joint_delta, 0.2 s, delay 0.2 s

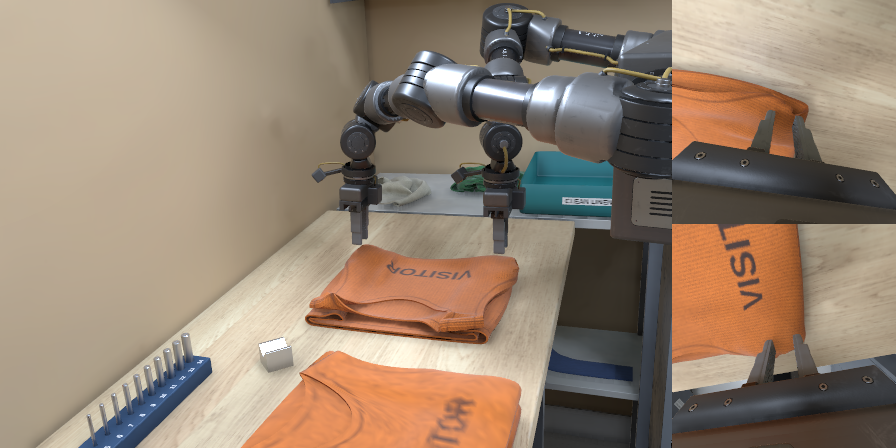R joints 105 0 -110 120 -65 3 17, 375 -26 978, 0 0 -100, 20 -98 0, 26. L joints 98 -14 -130 40 -66 34 -19, 661 32 978, 5 2 -100, 20 -98 -1, 26. Torso joints 788. Base. Camera -75 1183 1470, 54 -78 -32, -84 -54 -8

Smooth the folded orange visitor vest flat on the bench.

R498505498510500494504497 L498492502498499498506497 B500500500
